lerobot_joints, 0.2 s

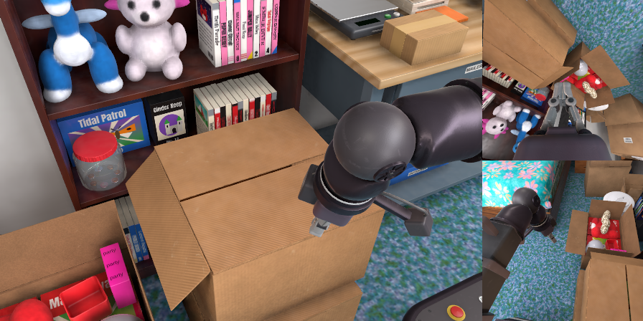R joints -83 61 61 -17 -88 37, 186 597 953, 29 0 -96, -69 70 -21, 0. Torso joints 639. Camera -109 842 1403, 67 -31 -67, -42 -91 -1
{"j1.pos": -82.5, "j2.pos": 61.1, "j3.pos": 61.1, "j4.pos": -17.0, "j5.pos": -87.9, "j6.pos": 37.0, "grip.pos": 0, "t1.pos": 639.1}

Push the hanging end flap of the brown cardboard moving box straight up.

{"j1.pos": -82.5, "j2.pos": 67.8, "j3.pos": 67.8, "j4.pos": -22.1, "j5.pos": -87.5, "j6.pos": 24.3, "grip.pos": 0, "t1.pos": 639.1}
